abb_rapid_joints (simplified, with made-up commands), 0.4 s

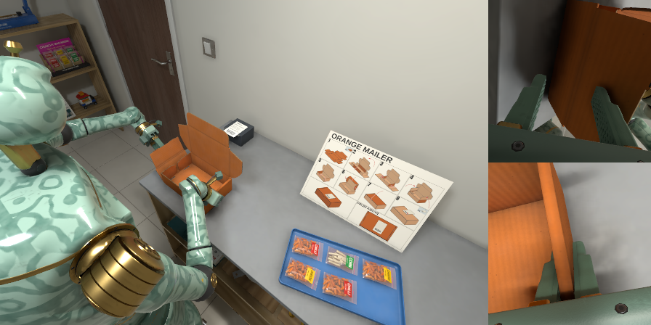R joints 25 7 -46 106 28 -109 81, 476 -48 849, 57 0 -82, -1 -100 0, 9. L joints 42 56 -44 78 146 -89 25, 472 285 904, 1 -82 -57, -1 -57 82, 50. Torso joints 345. Base. Camera 62 -488 1657, 56 43 -71, 62 -78 2
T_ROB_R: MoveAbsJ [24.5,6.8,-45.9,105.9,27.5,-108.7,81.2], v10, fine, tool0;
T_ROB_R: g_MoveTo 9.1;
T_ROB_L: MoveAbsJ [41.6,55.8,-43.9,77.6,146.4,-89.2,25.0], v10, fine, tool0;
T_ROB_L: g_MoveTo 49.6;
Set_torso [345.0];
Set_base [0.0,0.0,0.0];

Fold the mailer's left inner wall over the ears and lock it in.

T_ROB_R: MoveAbsJ [24.5,6.8,-45.9,106.0,27.4,-108.5,81.3], v10, fine, tool0;
T_ROB_R: g_MoveTo 0.2;
T_ROB_L: MoveAbsJ [40.4,51.5,-44.5,83.7,141.3,-81.3,27.7], v200, fine, tool0;
T_ROB_L: g_MoveTo 49.7;
